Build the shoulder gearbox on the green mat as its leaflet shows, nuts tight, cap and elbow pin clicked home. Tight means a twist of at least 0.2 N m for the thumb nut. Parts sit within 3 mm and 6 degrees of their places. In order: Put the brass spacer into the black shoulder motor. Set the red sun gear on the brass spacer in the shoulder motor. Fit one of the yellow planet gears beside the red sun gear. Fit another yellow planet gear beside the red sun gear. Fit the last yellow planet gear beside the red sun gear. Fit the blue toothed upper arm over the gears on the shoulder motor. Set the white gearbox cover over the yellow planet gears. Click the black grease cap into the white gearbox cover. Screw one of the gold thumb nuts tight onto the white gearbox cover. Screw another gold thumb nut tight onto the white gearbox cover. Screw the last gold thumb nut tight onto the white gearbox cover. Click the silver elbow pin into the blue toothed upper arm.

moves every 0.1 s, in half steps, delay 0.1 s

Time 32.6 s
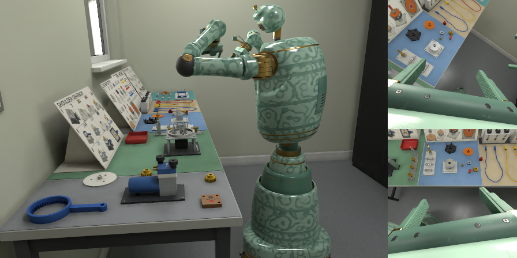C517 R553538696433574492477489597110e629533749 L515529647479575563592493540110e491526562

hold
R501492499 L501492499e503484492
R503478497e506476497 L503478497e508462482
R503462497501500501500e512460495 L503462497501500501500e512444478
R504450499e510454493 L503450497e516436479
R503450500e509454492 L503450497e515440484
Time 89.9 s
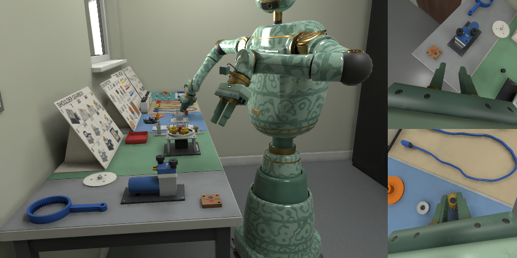C517 R478609731464581546579500561019e545511715 L514564469451582470449501586029e603522449

R495474491500496500500e511488503
R492448480500490500500e510458502
R490422463500482500500e514438500
R481402444500474500500
R478398433500470500500 L503500500
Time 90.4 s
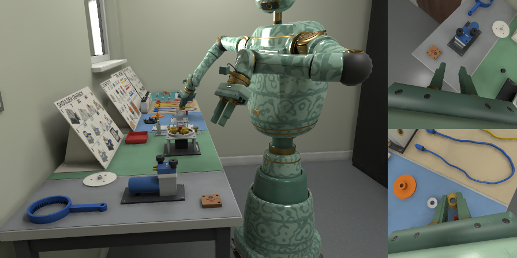C517 R477599727460581544574500567019e547503715 L514564469451582470449501586029e603523449

R480402423499466501500
R482412410497464500500
R487426398499464499500
R491442388500466500500
R494454380499468501500
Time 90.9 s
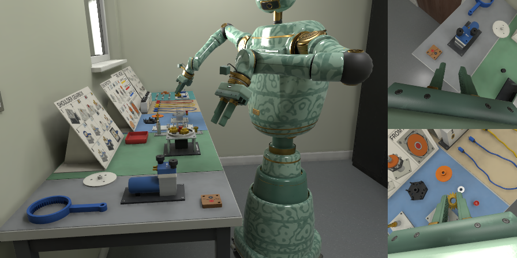C517 R472574704449581529549500587019e552487713 L514564469451582470449501586029e603522449

R496466375499470501500
R499474373497470500500
R502480373497470500500e469570507
R502482373499470501500
R503484380499472501500
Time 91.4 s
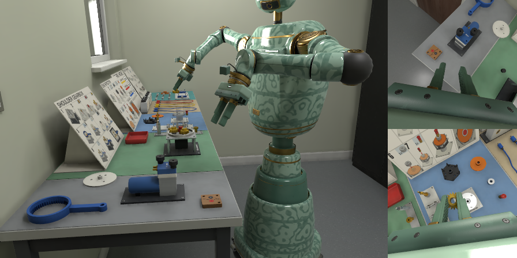C517 R471564666442581511519500598019e544502714 L514564469451582470449501586029e603523449

R504486390499476501500e453688473
R502484388499474501500
R502480373500470500500
R505482367500470500500
R506482369500470500500
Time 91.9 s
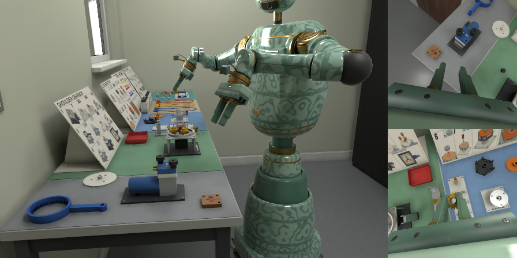C517 R472561638442581497495500600019e531537703 L514564470451582470449501586029e603522449

R509486372499470501500e432546394
R512492372499472501500e443540395
R514504372499470501500e457534398
R519514373499468501500e472536403
R524530379499466501500e490544411
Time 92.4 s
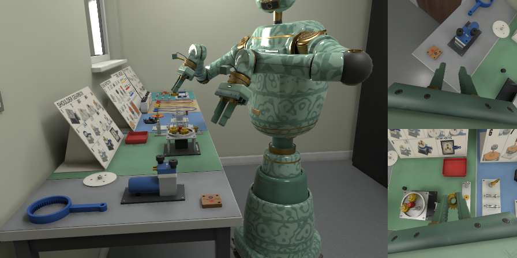C517 R473559602444581481468500595019e512549674 L514564469451582470449501586029e603522449

R528544386500464500500e507550420
R533556395500464500500
R535564402499468501500
R530558420497474500500
R522544444497482500500
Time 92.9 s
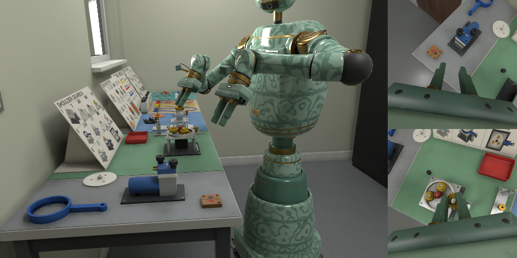C517 R480571571453581465439499579019e512561653 L514564469451582470449501586029e603522449

R512526469499490501500
Re510512496
R501504501
R500502503
hold
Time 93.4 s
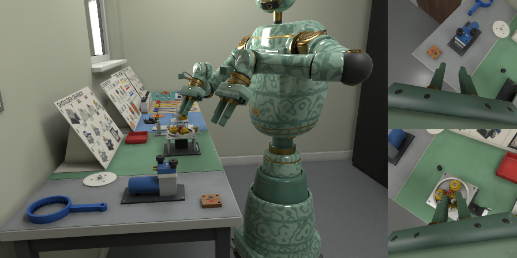C517 R483578562456581460432499574019e515565648 L514564469451582470449501586029e603522449

hold
hold
R500500503
hold
R501500501
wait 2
R501500501
R501504501500506497500
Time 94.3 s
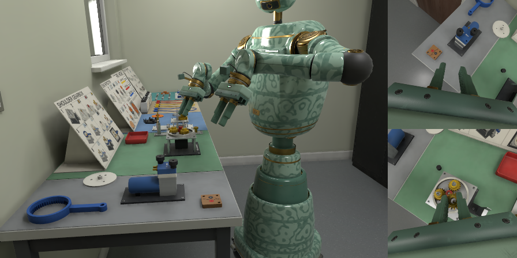C517 R483578563456581461432499574019e515565649 L514564469451582470449501586029e603522449

R504506502500512497500
R506508500501510499500
R503510500
R500510500
R500510500
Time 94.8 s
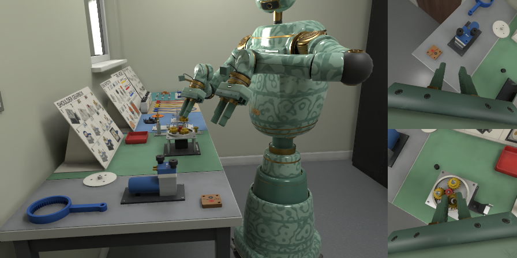C517 R484580563455582464437500578019e516566647 L514564469451582470449501586029e603522449

R501510501
R501510501
R501510501
R500510500
R500510500
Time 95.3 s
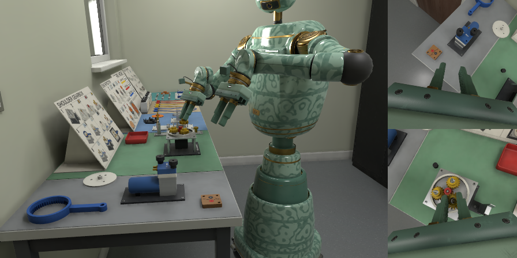C517 R484583563455582464437500578019e517567648 L514564469451582470449501586029e603522449

R501510501
R501510501
R501510501
R501510501
R503510500
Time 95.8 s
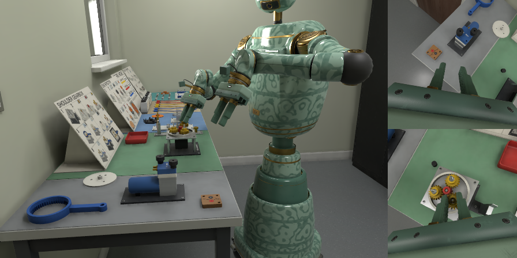C517 R484586563455582464437500578019e518567649 L514564469451582470449501586029e603522449

R503510500
R503510500
R501510501
R501508501
R501504501
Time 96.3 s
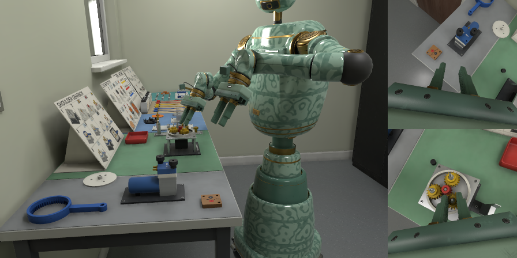C517 R484589563455582464437500578019e519568650 L514564469451582470449501586029e603522449

hold
hold
R501500499500500500511
hold
hold
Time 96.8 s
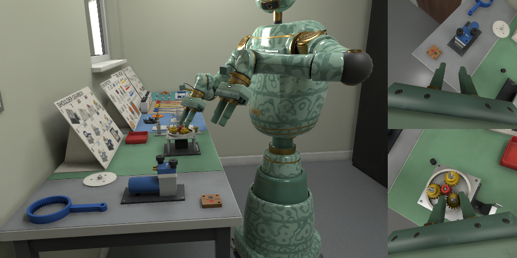C517 R484590563455582464437500578030e519568650 L514564469451582470449501586029e603522449

hold
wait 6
R501476501
R501454501500500500506
R500442500
R499438499e481484480
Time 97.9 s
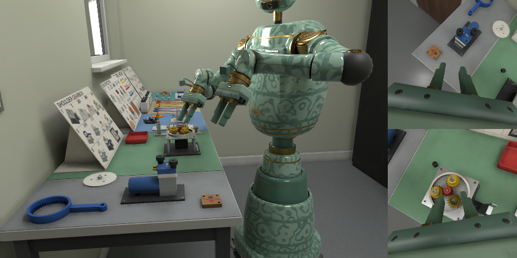C517 R484582563455581464437500578036e516566648 L514564469451582470449501586029e603522449

R500444500
R500456500
R500474500
hold
hold
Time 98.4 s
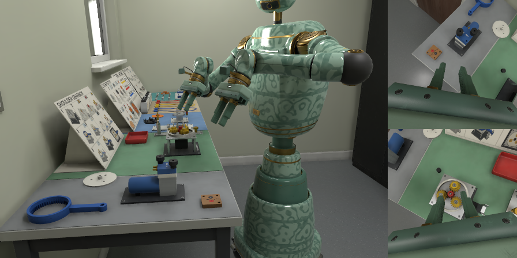C517 R484572563455582464437500578036e513563645 L514564469451582470449501586029e603522449

hold
B501501501
B503504503
B505507506
B508511510
B511515513
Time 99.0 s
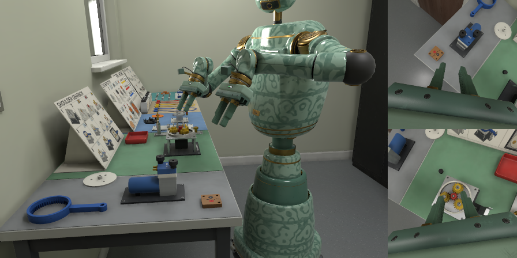C517 R483572557456581463436500576036e511563640 L516564464452582469447501585029e605522445

B513519515
B515522518
B518525521
B520529523
B522532525
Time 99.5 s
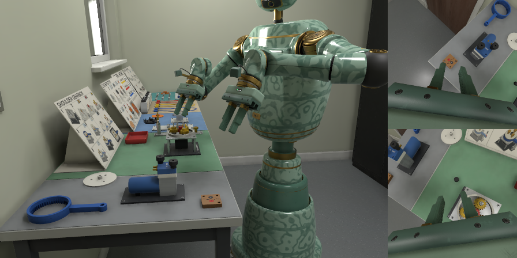C517 R481572536458581460431500572036e505563623 L520564446454582466442501581029e609522434

B523534528
R500498500 B524536530
B526538531
B527539532
B528540533
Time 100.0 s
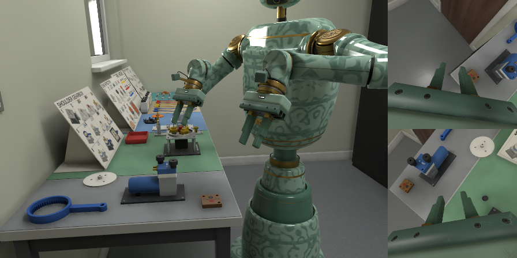C517 R482572500463582456423500564036e495563590 L530564414458582461433501574029e620522413

B528541533
B528542533
B528541533
B527540533
B527540532
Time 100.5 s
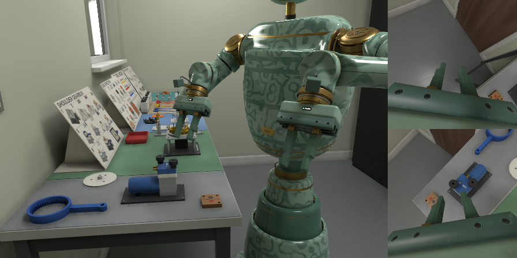C517 R487572458469582451416500554036e489563550 L546564379463582456424500565029e635522390

B526539531
B525537530
B524534528
B522532526
B520530524
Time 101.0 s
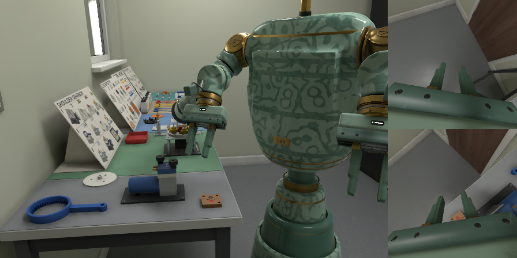C517 R496572422475582448410500544036e488563512 L564564350468582452417500556029e651522371

B519527522
B517523520
B514520517
B511516513
B509512510
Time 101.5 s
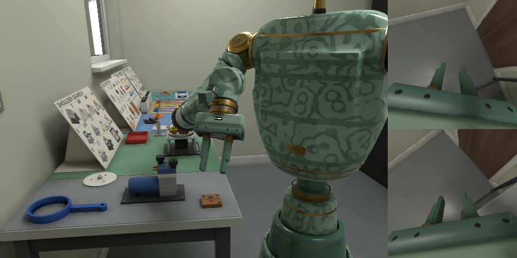C517 R504572398479582446407500537036e489563486 L577564332472582450413501549029e664522359

B506509507
B503505504
hold
hold
hold
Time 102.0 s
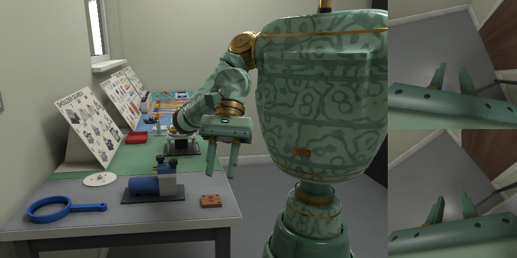C517 R507572393480582446406500535036e490563479 L581564328473582450412501548029e668522356

hold
hold
hold
R476506512500508500500
R450516522500518500500
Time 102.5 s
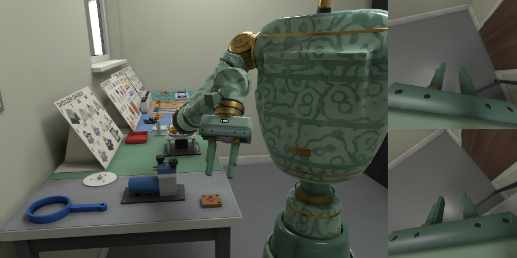C517 R506572394479582446407500536036e490563479 L581564329473582450412501548029e668522356

R428522531500526500500
R414526537500532500500
R408530539500534500500e488506549
R407530541500534500500e490506548
R407530541500534500500e489500543
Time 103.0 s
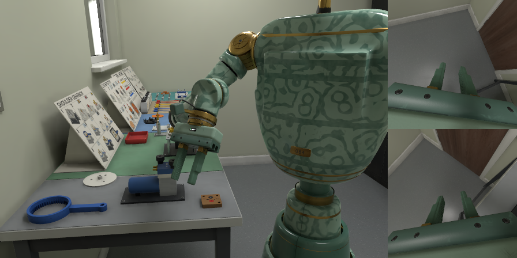C517 R484579403466582454420500560036e486563491 L581564329473582450412501548029e668522356

R407530541500534500500e490496539
R407528541500534500500e492496535
R408528542501534501500
R408530542501534501500
R408530542500532500500
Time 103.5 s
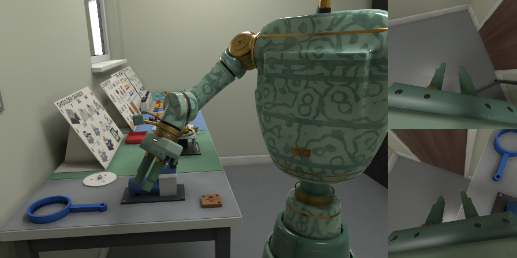C517 R459587415453582467443500582036e484563501 L581564329473582450412501548029e668523356

R411528542500532500500
R411528542501534501500
R411528542501534501500
R411528542500534500500
R412528541500534500500
